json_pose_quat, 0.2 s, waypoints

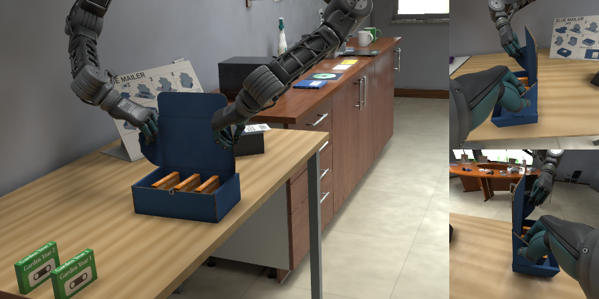R 324 -124 181, -45 13 -88, 29 96 0, 0, tips 17 41 124, 21 53 126, 5 51 124, -12 48 119. L 358 117 184, -45 -5 -89, -8 100 -2, 0, tips 17 -39 124, 21 -52 125, 5 -49 124, -12 -46 120. Base. Camera 1767 547 644, -90 -29 -31, -28 96 -7
{"right": {"position": [0.324, -0.124, 0.181], "rotation": [0.239, -0.145, -0.960, -0.034], "gripper": 0.000, "thumb": [0.017, 0.041, 0.124], "index": [0.021, 0.053, 0.126], "middle": [0.005, 0.051, 0.124], "ring": [-0.012, 0.048, 0.119]}, "left": {"position": [0.358, 0.117, 0.184], "rotation": [0.234, 0.035, -0.971, 0.017], "gripper": 0.000, "thumb": [0.017, -0.039, 0.124], "index": [0.021, -0.052, 0.125], "middle": [0.005, -0.049, 0.124], "ring": [-0.012, -0.046, 0.120]}, "base": [0.000, 0.000, 0.000]}

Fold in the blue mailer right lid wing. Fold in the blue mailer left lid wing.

{"right": {"position": [0.328, -0.115, 0.181], "rotation": [0.232, 0.006, -0.973, 0.005], "thumb": [0.019, 0.077, 0.103], "index": [0.019, 0.028, 0.112], "middle": [0.005, 0.043, 0.120]}, "left": {"position": [0.359, 0.107, 0.185], "rotation": [0.226, -0.113, -0.967, -0.020], "thumb": [0.020, -0.075, 0.104], "index": [0.019, -0.028, 0.112], "middle": [0.005, -0.043, 0.120], "ring": [-0.012, -0.045, 0.119]}}
